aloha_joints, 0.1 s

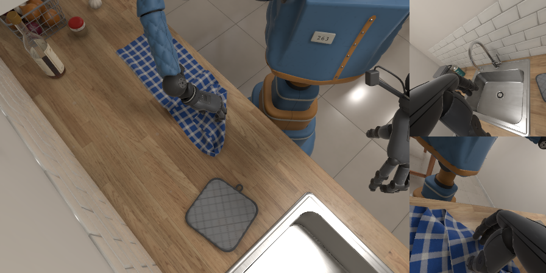R joints -23 101 -10 112 136 -47 -99, 302 -390 49, 0 2 -100, 0 100 2, 32, tips 16 23 123, 26 71 125, 6 71 125, -15 71 121. L joints 93 -3 -52 73 41 -109 54, 566 -28 385, 0 0 -100, -100 0 0, 96, tips 17 13 122, 29 -106 123, 6 -107 125, -18 -107 121. Torso joints 448. Camera 784 -379 990, -38 -2 -92, -6 100 0
[1.630, -0.047, -0.899, 1.282, 0.707, -1.910, 0.943, 1.00, 0.017, 0.013, 0.122, 0.029, -0.106, 0.123, 0.006, -0.107, 0.125, -0.018, -0.107, 0.121, -0.398, 1.770, -0.180, 1.950, 2.382, -0.820, -1.724, 0.33, 0.016, 0.023, 0.123, 0.026, 0.071, 0.125, 0.006, 0.071, 0.125, -0.015, 0.071, 0.121, 0.448]

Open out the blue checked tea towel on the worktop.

[1.630, -0.047, -0.900, 1.281, 0.707, -1.910, 0.943, 1.00, 0.017, 0.013, 0.122, 0.029, -0.106, 0.123, 0.006, -0.107, 0.125, -0.018, -0.107, 0.121, -0.424, 1.757, -0.152, 1.932, 2.375, -0.832, -1.728, 0.34, 0.016, 0.023, 0.123, 0.026, 0.071, 0.125, 0.006, 0.072, 0.125, -0.015, 0.072, 0.121, 0.448]
